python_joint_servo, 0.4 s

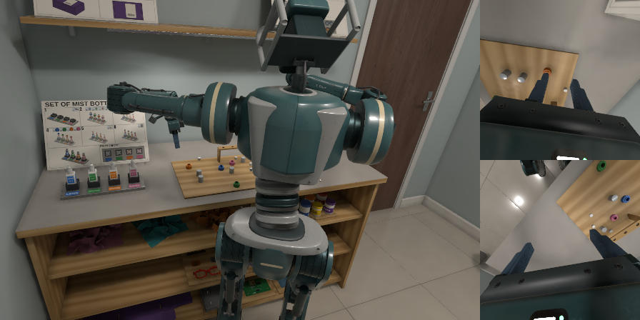R joints 92 14 -80 96 -87 100 -98, 417 3 256, 0 0 -100, 0 100 0, 110. L joints 105 89 -117 100 94 -72 -54, 386 478 125, 9 -11 -99, 90 44 3, 43. Torso joints 442. Base. Camera -767 36 663, 89 11 -44, 17 -98 8
right.servo_j([1.607, 0.249, -1.402, 1.671, -1.518, 1.745, -1.712])
right.gripper.move(0.110)
left.servo_j([1.835, 1.549, -2.048, 1.742, 1.637, -1.251, -0.947])
left.gripper.move(0.043)
torso.move(0.442)
base.move(0.000, 0.000, 0.000)

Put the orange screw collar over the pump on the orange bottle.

left.servo_j([1.752, 1.400, -2.077, 1.852, 1.520, -1.239, -0.826])
